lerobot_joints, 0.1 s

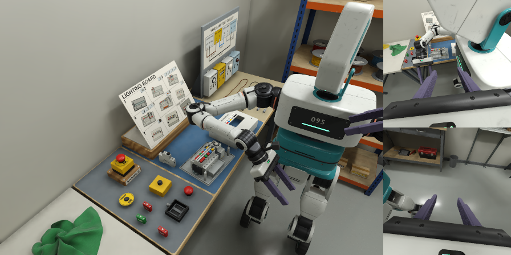R joints 72 52 -69 125 -82 55 -18, 384 -13 139, 7 74 -67, 100 -9 0, 66. L joints 90 48 -24 123 -42 91 3, 226 94 400, -8 -75 -65, -100 10 0, 66. Torso joints 337. Base. Camera 1022 -37 926, -65 -39 -65, -50 87 -2
{"right_j1.pos": 71.6, "right_j2.pos": 52.0, "right_j3.pos": -68.7, "right_j4.pos": 124.8, "right_j5.pos": -82.4, "right_j6.pos": 55.3, "right_j7.pos": -17.7, "right_grip.pos": 52, "left_j1.pos": 89.5, "left_j2.pos": 48.4, "left_j3.pos": -23.6, "left_j4.pos": 122.9, "left_j5.pos": -42.3, "left_j6.pos": 91.2, "left_j7.pos": 2.6, "left_grip.pos": 52, "t1.pos": 337.1, "forward.pos": 0.0, "left.pos": 0.0, "turn_left.pos": 0.0}

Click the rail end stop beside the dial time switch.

{"right_j1.pos": 71.6, "right_j2.pos": 52.1, "right_j3.pos": -68.7, "right_j4.pos": 124.7, "right_j5.pos": -82.4, "right_j6.pos": 55.3, "right_j7.pos": -17.7, "right_grip.pos": 52, "left_j1.pos": 89.6, "left_j2.pos": 48.4, "left_j3.pos": -23.7, "left_j4.pos": 122.9, "left_j5.pos": -42.4, "left_j6.pos": 91.2, "left_j7.pos": 2.6, "left_grip.pos": 52, "t1.pos": 337.1, "forward.pos": -62.3, "left.pos": -0.5, "turn_left.pos": 0.1}
